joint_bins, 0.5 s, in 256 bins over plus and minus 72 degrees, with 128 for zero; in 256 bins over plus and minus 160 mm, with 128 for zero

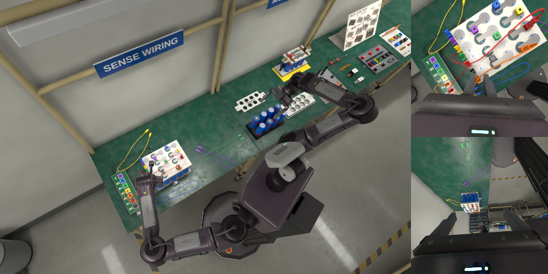R joints 32 147 -62 122 -19 68 46, 268 -419 446, 23 63 -74, -94 34 0, 110. L joints 81 55 -96 95 -57 -3 -110, 542 220 217, 22 -25 -94, -84 -55 -5, 18. Torso joints 831. Base. Camera 166 386 1560, 21 -37 -91, -79 -61 7

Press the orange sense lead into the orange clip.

128 128 128 128 128 128 128 255 132 106 128 108 98 126 184 42 129 128 128 128
